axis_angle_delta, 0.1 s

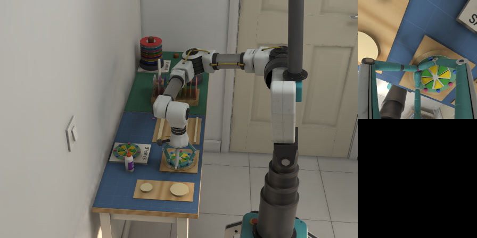R 426 77 754, 0 -1 -100, 7 -100 1, 5, tips 0 -5 166, 9 5 167, -9 6 167. Base. Camera 109 1666 2099, 16 -81 -56, -98 -20 0

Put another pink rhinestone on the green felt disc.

position: 0.0 0.0 -0.2; gripper: 0.5; thumb: 0.0 -0.2 0.0; index: 0.1 0.0 0.1; middle: 0.0 0.0 0.1
base: 0.0 0.0 0.0
